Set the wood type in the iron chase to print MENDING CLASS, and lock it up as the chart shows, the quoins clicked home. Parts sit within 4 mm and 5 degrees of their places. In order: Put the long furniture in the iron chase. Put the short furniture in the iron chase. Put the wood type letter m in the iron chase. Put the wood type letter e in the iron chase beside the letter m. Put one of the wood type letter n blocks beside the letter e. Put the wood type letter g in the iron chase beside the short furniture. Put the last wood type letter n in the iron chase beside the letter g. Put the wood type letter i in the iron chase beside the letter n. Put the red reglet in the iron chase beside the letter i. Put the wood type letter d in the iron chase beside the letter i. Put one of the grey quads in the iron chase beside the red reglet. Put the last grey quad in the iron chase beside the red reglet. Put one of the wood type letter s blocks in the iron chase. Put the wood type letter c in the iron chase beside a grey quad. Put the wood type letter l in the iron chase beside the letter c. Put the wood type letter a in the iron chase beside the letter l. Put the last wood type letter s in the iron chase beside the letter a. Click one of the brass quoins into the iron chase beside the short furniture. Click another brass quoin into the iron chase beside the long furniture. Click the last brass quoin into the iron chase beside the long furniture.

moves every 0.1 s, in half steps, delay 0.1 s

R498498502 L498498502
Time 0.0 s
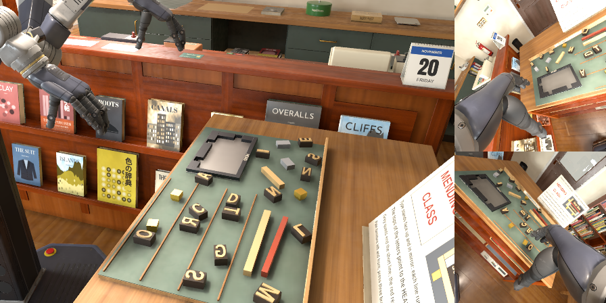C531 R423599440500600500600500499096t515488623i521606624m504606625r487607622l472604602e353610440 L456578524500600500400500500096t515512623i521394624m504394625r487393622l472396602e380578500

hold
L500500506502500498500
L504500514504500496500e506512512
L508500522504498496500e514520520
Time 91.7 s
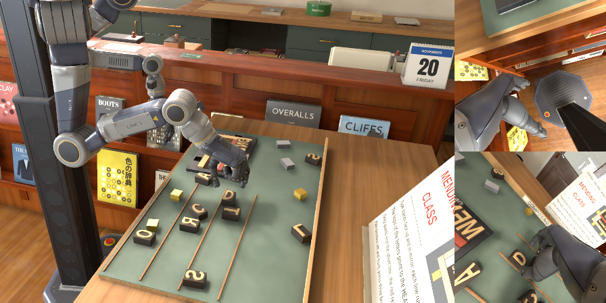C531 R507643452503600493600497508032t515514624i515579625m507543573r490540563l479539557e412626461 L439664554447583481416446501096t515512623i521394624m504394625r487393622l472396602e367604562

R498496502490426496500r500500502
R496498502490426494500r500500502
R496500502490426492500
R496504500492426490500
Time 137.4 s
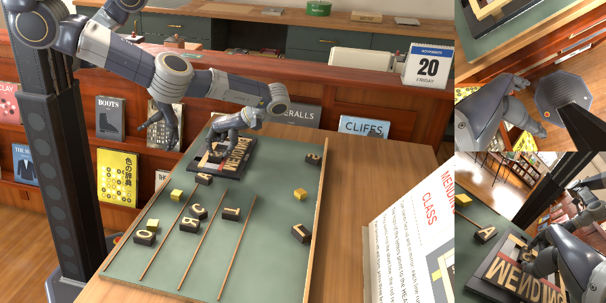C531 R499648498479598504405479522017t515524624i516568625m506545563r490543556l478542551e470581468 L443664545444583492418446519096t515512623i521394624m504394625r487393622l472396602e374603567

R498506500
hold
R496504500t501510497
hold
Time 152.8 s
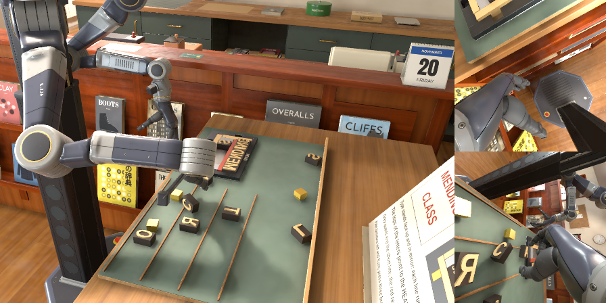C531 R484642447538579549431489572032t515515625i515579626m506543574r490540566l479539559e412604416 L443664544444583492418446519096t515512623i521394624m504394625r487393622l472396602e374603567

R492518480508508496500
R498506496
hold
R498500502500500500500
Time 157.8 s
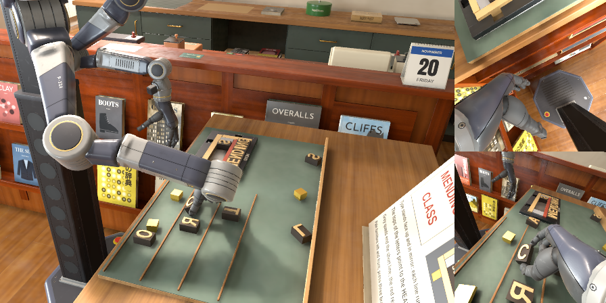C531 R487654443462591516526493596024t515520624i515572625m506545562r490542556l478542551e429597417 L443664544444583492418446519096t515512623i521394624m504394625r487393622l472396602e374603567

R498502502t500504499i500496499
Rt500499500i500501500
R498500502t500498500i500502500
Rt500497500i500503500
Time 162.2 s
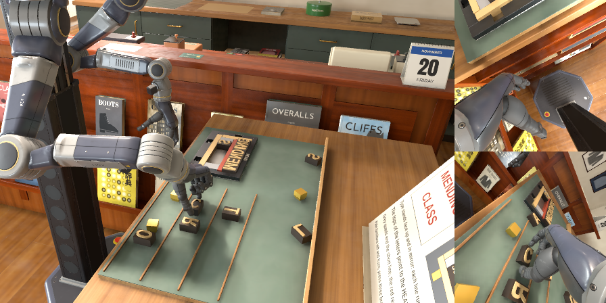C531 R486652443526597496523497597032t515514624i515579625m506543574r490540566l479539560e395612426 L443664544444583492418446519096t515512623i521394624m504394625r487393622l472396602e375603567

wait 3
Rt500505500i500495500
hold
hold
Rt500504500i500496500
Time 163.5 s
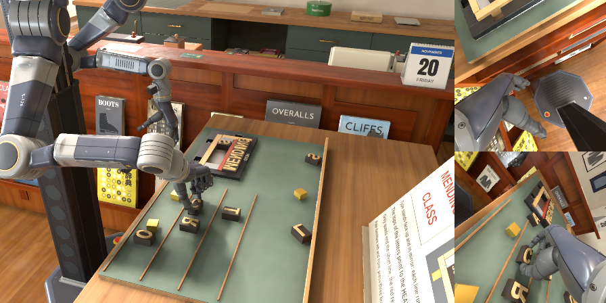C531 R486652443526597496523497597023t515520624i515572625m507543571r490540563l479539557e395612425 L443664544444583492418446519096t515512623i521394624m504394625r487393622l472396602e375603567

R500494502t500511498i501489498m500500497r500500497l501501497
R498486502m500500497
R498474502m500500497r500500497l500500498
R498464502m500500497r500500497l500500498
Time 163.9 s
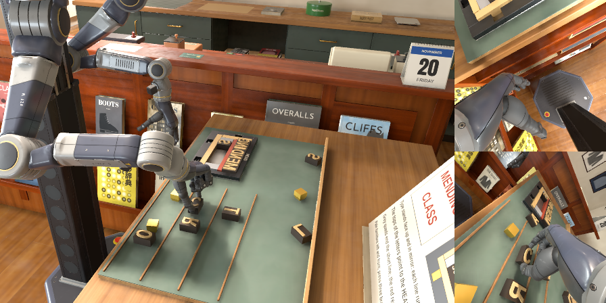C531 R486649443526597496524497597023t515520624i515572625m507544568r490540560l479540554e396612425 L443664544444583492418446519096t515512623i521394624m504394625r487393622l472396602e375603567

R500462508500494500500
R502468518500484500500m500500497r500501497l500501498
R507474536500468500500
R511482560500448500500e559470467
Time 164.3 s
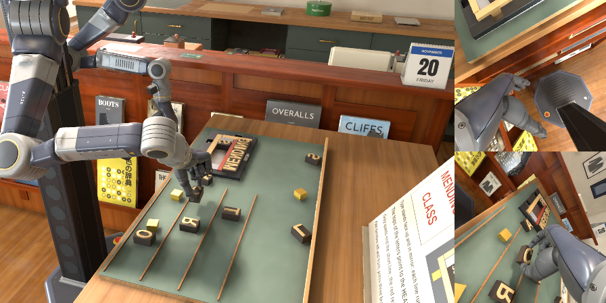C531 R487642447526597500510497599023t515520624i515572625m507544565r491541557l479540552e400609420 L443664544444583492418446519096t515512623i521394624m504394625r487393622l472396602e375603567

R513488576500434500500m500501498r499501499l500501499e582466469
R515490582500428500500e596466483
R515492584500428500500e606466496
R515496584500428500500r500502499e608464510
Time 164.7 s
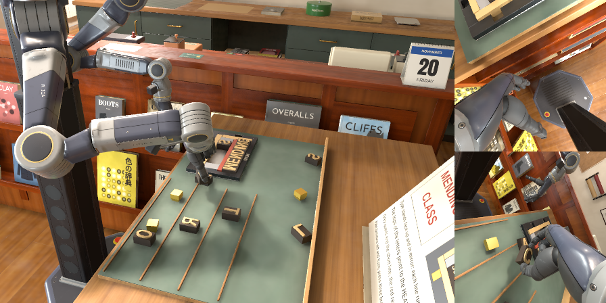C531 R490640465522597513459497591023t515520624i515572625m507545563r490542556l478541551e421601416 L443664544444583492418446519096t515512623i521394624m504394625r487393622l472396602e374603567

R515500584500428500500e612464526
R515500584502428500500e613462544
R515504584502428500500e609462558
R515506582500430498500
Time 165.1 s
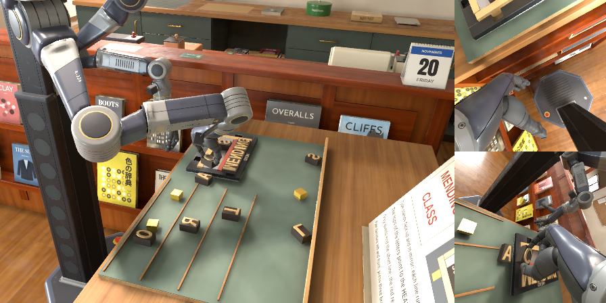C531 R494641483512596524417497555023t515520624i515572625m507545563r490543556l478541551e446592425 L443664544444583492418446519096t515512623i521394624m504394625r487393622l472396602e374603567

R513512568500442498500
R509518546500460498500
R502518524500478500500
R498508508
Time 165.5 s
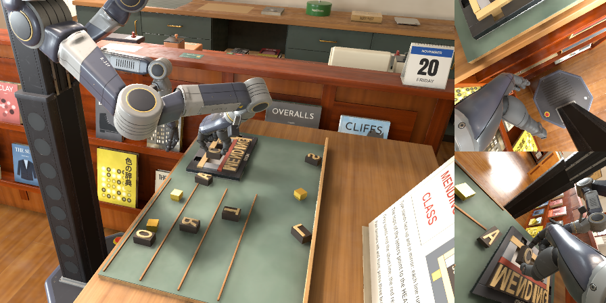C531 R496644494504596526403497525023t515520624i515572625m507545563r490543556l478541551e458589437 L443664545444583492418446519096t515512623i521394624m504394625r487393622l472396602e374603567

hold
hold
hold
hold
R498506502494500500500
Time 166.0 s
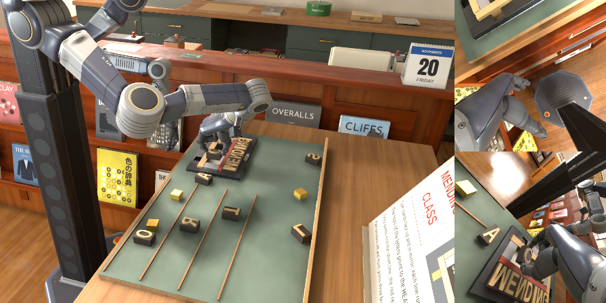C531 R496645494504596526403497525023t515520624i515572625m507545563r490543556l478541551e458589438 L443664544444583492418446519096t515512623i521394624m504394625r487393622l472396602e374603567

R498514502490500502500
R500516502492500502500
R500514502
R498512502
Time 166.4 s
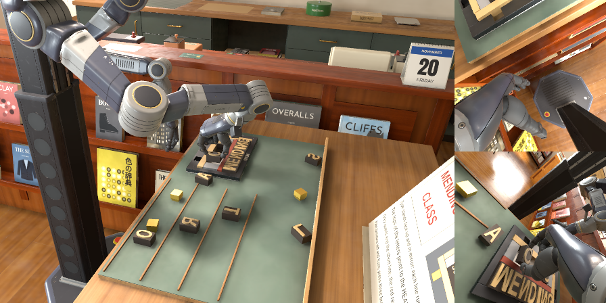C531 R496648494502598521403497525023t515520624i515572625m507545563r490543556l478541551e459589440 L443664545444583492418446519096t515512623i521394624m504394625r487393622l472396602e374603567

R498508498
R496504496
R496502494
hold
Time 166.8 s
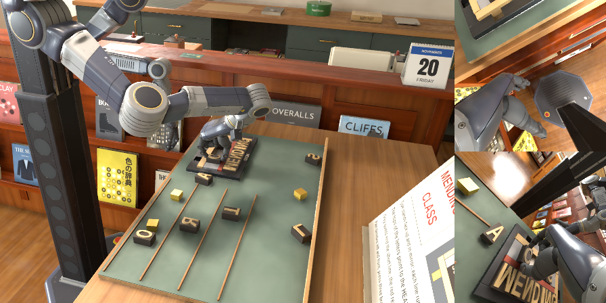C531 R496650494502598521403497525023t515520624i515572625m507545563r490543556l478541551e459589440 L443664544444583492418446519096t515512623i521394624m504394625r487393622l472396602e374603567

R498500498
hold
hold
R498498500
hold
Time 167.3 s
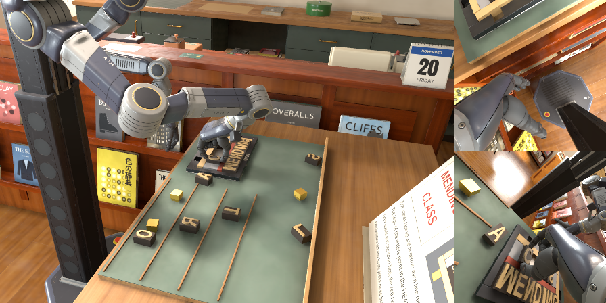C531 R496650493502598521403497525023t515520624i515572625m507545563r490543556l478541551e459589440 L443664544444583492418446519096t515512623i521394624m504394625r487393622l472396602e374603567

hold
R498498498
hold
hold
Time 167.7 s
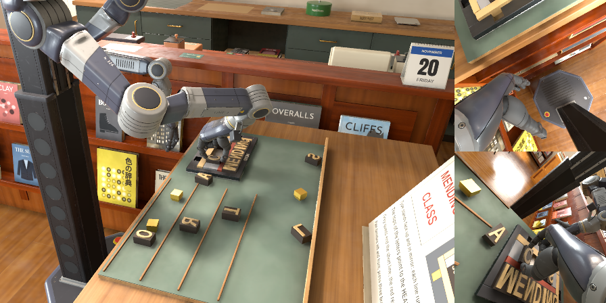C531 R496650493503598521403497525023t515520624i515572625m507545563r490543556l478541551e459589440 L443664545444583492418446519096t515512623i521394624m504394625r487393622l472396602e374603567

hold
R498500500t501506499i501495499
R498502500t499500500i500499500
Rt500498500i500502500
R498498500t500497500i500503500
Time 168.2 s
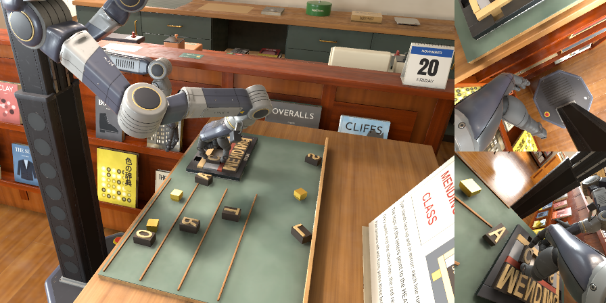C531 R496650493503598521403497525025t514519624i515574625m507545563r490543556l478541551e459590440 L443664545444583492418446519096t515512623i521394624m504394625r487393622l472396602e374603567

R498490500t500497500i500503500
R498480500500502500500i500503500m500500501r500499501l500500501
R502478494500512500500m500499506r500498504l500500503
R508480486498524502500i500502500m500498507r500499503l500499503e494492478
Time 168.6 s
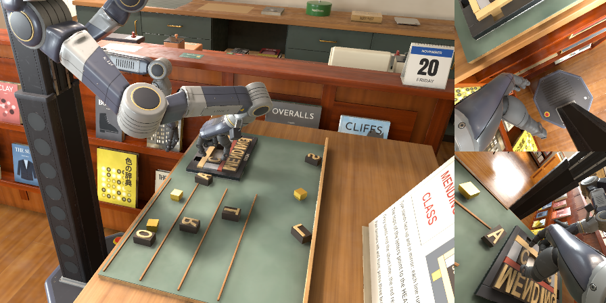C531 R496647492503598521404497529029t514516624i515577625m507544564r490542557l478541552e458589438 L443664545444583492418446519096t515512623i521394624m504394625r487393622l472396602e374603567

R520484472494546504500t501499500m500499507r500498506l501498506
R527488460492568504500m500500506r500499504l500499503
R531492452492578504500r500500504l500500503
R533492449494580506500r500500503l500500502e457512459
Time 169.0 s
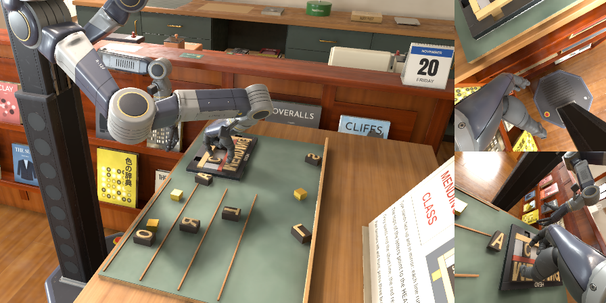C531 R502644484508599513427497569030t515516624i515578625m507543573r490541563l478540557e452591430 L443664544444583492418446519096t515512623i521394624m504394625r487393622l472396602e374603567

R535492449494582508500m500500501e459510463
R537492451496582508500r500500502e457512467
R535494451496582508500r500500502l501500501e458514471
R535496449498582508500e460514475
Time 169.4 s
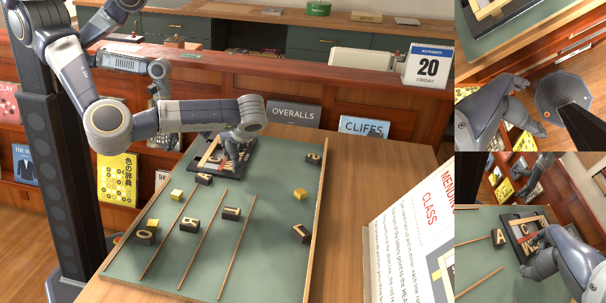C531 R510643472507600505482497598030t515516624i515578625m507543574r490541565l478540559e443593422 L443664544444583492418446519096t515512623i521394624m504394625r487393622l472396602e374603567

R535496449500582510500r500499501e462514479
R537496449500582510500l500499501e464512485
R537498449502580508500e466512487
R535498449504580508500
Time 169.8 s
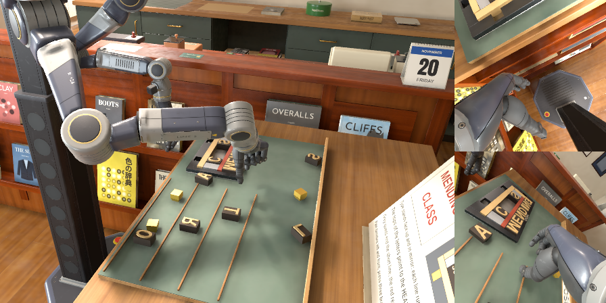C531 R519643460501600503543497590030t515516624i515578625m507543574r490540566l479539560e435596419 L443664544444583492418446519096t515512623i521394624m504394625r487393622l472396602e374603567

R535498449506582508500
R535498447506582506500
R535500447506582506500
R535500449508582504500e488506498
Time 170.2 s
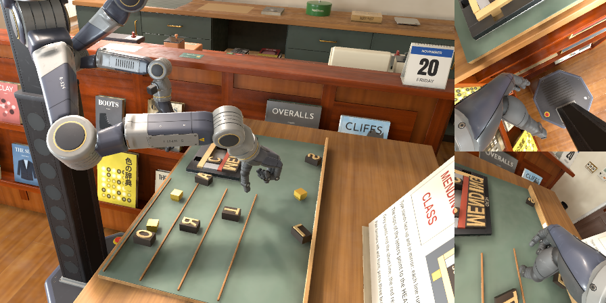C531 R527642448499600508588497547030t515516624i515578625m507543574r490540566l479539560e430599418 L443664544444583492418446519096t515512623i521394624m504394625r487393622l472396602e374603567

R535502449508582502500
R533504449508582502500
R533504449510582500500
R535504449508582498500
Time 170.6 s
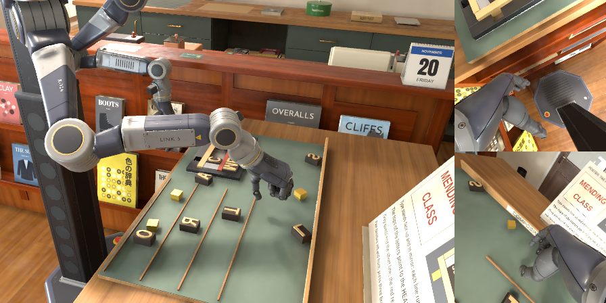C531 R535643437505599515599497486030t515516624i515578625m507543574r490540566l479539560e429601420 L443664544444583492418446519096t515512623i521394624m504394625r487393622l472396602e374603567

R533506449508582498500e526506524
R533506451508582496500e534500525
R533506451506582494500e542496529
R529508458504576494500e548492531
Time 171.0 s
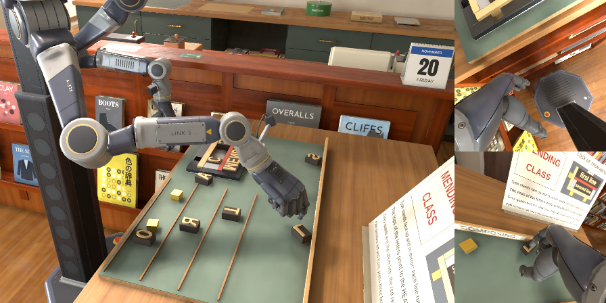C531 R543645425518597515572497431030t515516624i515578625m507543574r490540566l479539560e436601425 L443664544444583492418446519096t515512623i521394624m504394625r487393622l472396602e374603567

R522512470502556496500
R512516482502534498500
R504510492500516498500
R500502498498506500500
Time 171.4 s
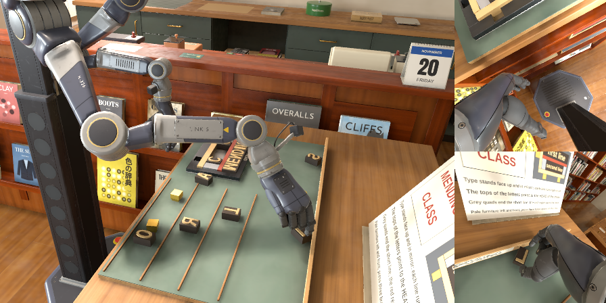C531 R547647420524596511549497413030t515516624i515578625m507543574r490540566l479539560e442600429 L443664544444583492418446519096t515512623i521394624m504394625r487393622l472396602e374603567

hold
R498498502
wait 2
R498498504
hold
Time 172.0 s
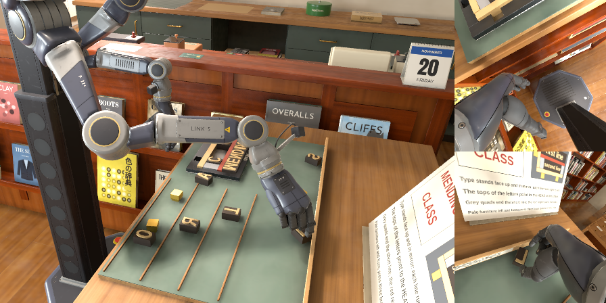C531 R547647420524597510548497413030t515516624i515578625m507543574r490540566l479539560e443600430 L443664544444583492418446519096t515512623i521394624m504394625r487393622l472396602e374603567

hold
hold
R500506502500498498500
R502514502
R500518502502498500500
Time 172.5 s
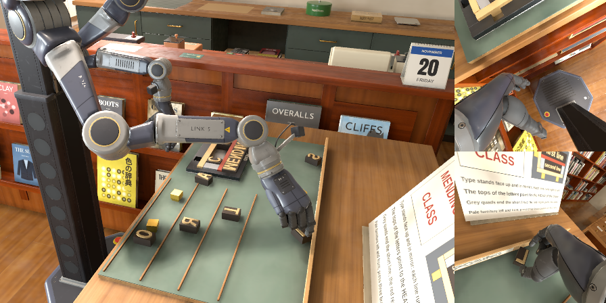C531 R547649420524597510549497413030t515516624i515578625m507543574r490540566l479539560e442600430 L443664544444583492418446519096t515512623i521394624m504394625r487393622l472396602e374603567

R498514502
R498514502500500500500
R498512502
R498506502
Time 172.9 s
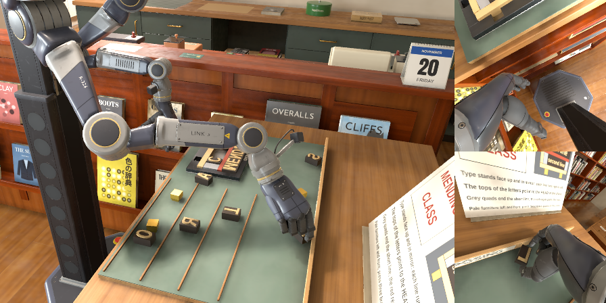C531 R547652420524597511550498413030t515516624i515578625m507543574r490540566l479539560e442601431 L443664544444583492418446519096t515512623i521394624m504394625r487393622l472396602e374603567

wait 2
Ri501500500
Rt500504500i501496500
Rt500505500i500495500
hold
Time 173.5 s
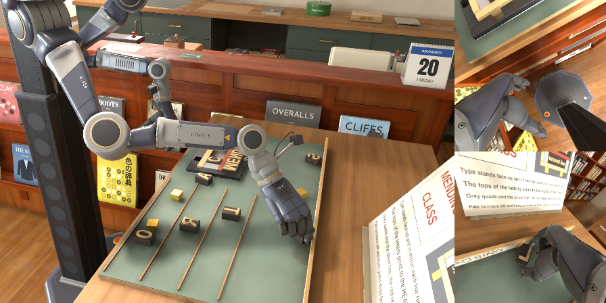C531 R547653420524596511550497413028t515517624i515576625m507543574r490540566l479539560e442601431 L443664544444583492418446519096t515512623i521394624m504394625r487393622l472396602e374603567

Rt500504500i500496500
Rt500501500i500499500
Rt500505499i501494499m500500499r500500498l500501499
Rt500509499i501490499m500500497r500500497l501500497
Rt500510498i501489498
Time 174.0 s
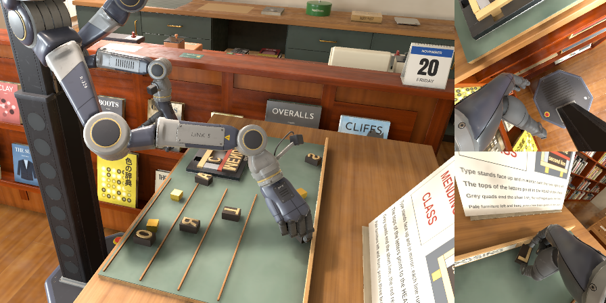C531 R547653420524596511550498413024t515520624i515573625m507543573r490540566l479539559e442601431 L443664544444583492418446519096t515512623i521394624m504394625r487393622l472396602e374603567

R498496502t501511498i501489498m500500497r500500497l501500497
R498488502t501512498i501489498m500500497r500500497l501500497
R498480500m500500497r500500497
R498470500m500500497r500500497l500500498
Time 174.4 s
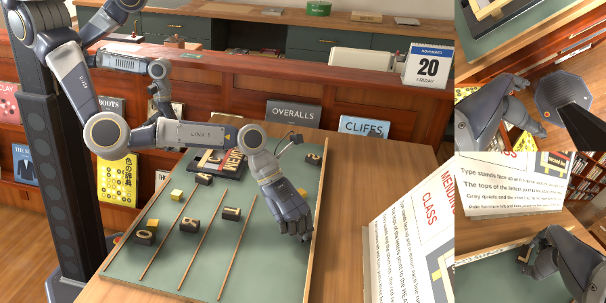C531 R547651421524596511550498413023t515520624i515572625m507543569r490540562l479539556e442601431 L443664544444583492418446519096t515512623i521394624m504394625r487393622l472396602e374603567

R496462504m500500497r500500497l500500498
R490462516500496500500
R479470532500490500500m500500497r500501498l500501498e482506488
R459480563500482500500e464522493
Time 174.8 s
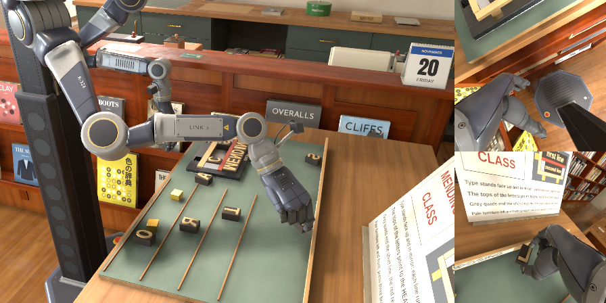C531 R546644423524596511552497414023t515520624i515573625m507543566r491540559l479539553e440601429 L443664544444583492418446519096t515512623i521394624m504394625r487393622l472396602e374603567

R441486591500474500500e450536501
R432488605500470500500m500501499r499501499l500501499e446538509
R430490609500468500500e448536513
R430494609500468500500e452534517
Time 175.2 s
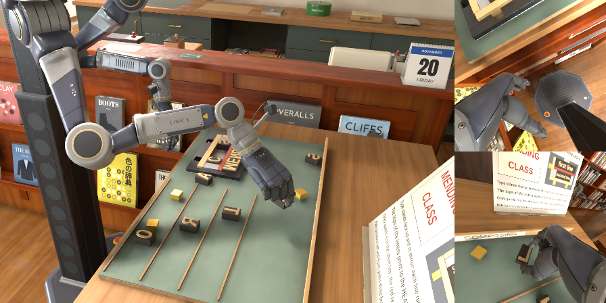C531 R533641442522596516567497426023t515520624i515573625m507544564r490541557l479541552e429609430 L443664544444583492418446519096t515512623i521394624m504394625r487393622l472396602e374603567

R430498609500468502500m500501499r500501499l500501499e456532521
R430500609500468502500e458528525
R430500611500468500500e460526527
R430502609500468500500r500502499e464524527
